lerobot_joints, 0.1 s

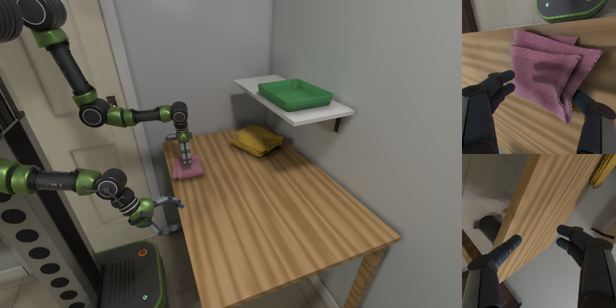R joints 11 -36 114 -15 -53 -33, 371 -266 855, 83 10 -54, 41 56 72, 56, tips 0 -37 146, 12 36 146, -12 36 147. L joints -11 4 88 -12 -93 -84, 475 101 829, -4 -46 -89, 8 88 -47, 78, tips 0 49 146, 12 -46 146, -12 -47 147. Torso joints 719. Base. Camera 367 -887 1457, 27 81 -52, 94 -33 -3
{"right_j1.pos": 11.5, "right_j2.pos": -36.3, "right_j3.pos": 114.2, "right_j4.pos": -14.9, "right_j5.pos": -53.0, "right_j6.pos": -32.6, "right_grip.pos": 44, "right_thumb_x.pos": 0.0, "right_thumb_y.pos": -37.0, "right_thumb_z.pos": 145.5, "right_index_x.pos": 11.5, "right_index_y.pos": 36.3, "right_index_z.pos": 146.3, "right_middle_x.pos": -11.5, "right_middle_y.pos": 35.6, "right_middle_z.pos": 146.9, "left_j1.pos": -11.2, "left_j2.pos": 3.7, "left_j3.pos": 87.7, "left_j4.pos": -12.2, "left_j5.pos": -92.6, "left_j6.pos": -84.4, "left_grip.pos": 62, "left_thumb_x.pos": 0.0, "left_thumb_y.pos": 48.9, "left_thumb_z.pos": 145.6, "left_index_x.pos": 11.5, "left_index_y.pos": -46.1, "left_index_z.pos": 146.4, "left_middle_x.pos": -11.5, "left_middle_y.pos": -46.7, "left_middle_z.pos": 146.7, "t1.pos": 718.6, "forward.pos": 0.0, "left.pos": 0.0, "turn_left.pos": 0.0}

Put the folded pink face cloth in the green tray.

{"right_j1.pos": 11.5, "right_j2.pos": -36.3, "right_j3.pos": 114.2, "right_j4.pos": -14.9, "right_j5.pos": -53.0, "right_j6.pos": -32.6, "right_grip.pos": 45, "right_thumb_x.pos": 0.0, "right_thumb_y.pos": -37.6, "right_thumb_z.pos": 145.9, "right_index_x.pos": 11.5, "right_index_y.pos": 36.4, "right_index_z.pos": 146.2, "right_middle_x.pos": -11.5, "right_middle_y.pos": 36.0, "right_middle_z.pos": 147.0, "left_j1.pos": -11.9, "left_j2.pos": 3.7, "left_j3.pos": 88.6, "left_j4.pos": -13.8, "left_j5.pos": -93.8, "left_j6.pos": -83.8, "left_grip.pos": 61, "left_thumb_x.pos": 0.0, "left_thumb_y.pos": 47.4, "left_thumb_z.pos": 145.1, "left_index_x.pos": 11.5, "left_index_y.pos": -46.9, "left_index_z.pos": 146.3, "left_middle_x.pos": -11.5, "left_middle_y.pos": -47.0, "left_middle_z.pos": 146.4, "t1.pos": 718.6, "forward.pos": 0.0, "left.pos": 0.0, "turn_left.pos": 0.0}
